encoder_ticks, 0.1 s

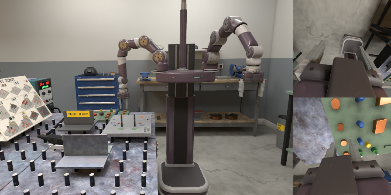R joints 104 44 40 97 -50 -1 -53, -9 -485 87, 1 0 -100, 0 -100 0, 39. L joints 12 38 16 82 0 44 -12, 509 283 279, 0 0 -100, 0 -100 0, 94. Torso joints 812. Base. Camera 1580 -249 481, -98 -3 -19, -3 100 -2
3229,2550,2503,3147,1474,2036,1441,39,2185,2483,2231,2981,2049,2546,1911,94,812,0,0,2048

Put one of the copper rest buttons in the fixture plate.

3269,2615,2428,3147,1452,2044,1423,39,2184,2483,2231,2981,2048,2545,1911,94,812,0,0,2048
